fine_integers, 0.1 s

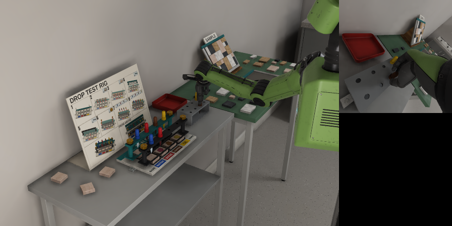R 535 -587 75, 0 0 -100, 15 -99 0, 24, tips 15 27 125, 24 66 125, 7 67 126, -10 40 66. Base. Camera 215 1194 972, 23 -85 -47, -97 -25 0
53518,-58684,7514,-31286,-2359,34,2422,1507,2730,12466,2422,6628,12512,669,6676,12556,-999,4021,6591,0,0,0

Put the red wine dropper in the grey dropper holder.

53715,-58196,11053,-31345,-2207,7,2452,1520,2711,12469,2420,6636,12511,667,6706,12554,-998,4021,6602,-7,0,-4
